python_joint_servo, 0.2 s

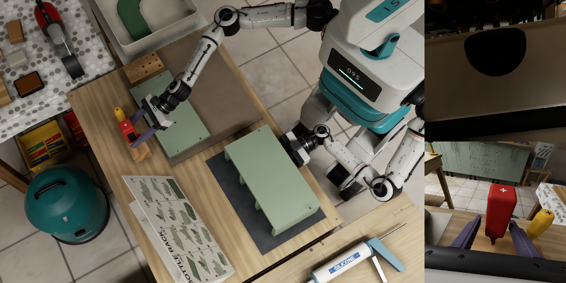R joints 80 47 -90 65 37 -35 -120, 778 -424 136, 85 -17 -50, -20 -98 0, 67. L joints 41 17 -100 102 -53 -83 100, 488 -37 58, 98 -21 0, 21 98 0, 16. Torso joints 330. Base. Camera 937 314 1628, -22 -32 -92, -75 66 -5
right.servo_j([1.400, 0.822, -1.572, 1.142, 0.654, -0.610, -2.091])
right.gripper.move(0.067)
left.servo_j([0.720, 0.288, -1.747, 1.780, -0.926, -1.441, 1.741])
left.gripper.move(0.016)
torso.move(0.330)
base.move(0.000, 0.000, 0.000)

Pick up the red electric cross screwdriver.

right.servo_j([1.401, 0.822, -1.572, 1.143, 0.655, -0.612, -2.092])
right.gripper.move(0.027)
left.servo_j([0.721, 0.289, -1.746, 1.783, -0.928, -1.441, 1.738])
left.gripper.move(0.000)
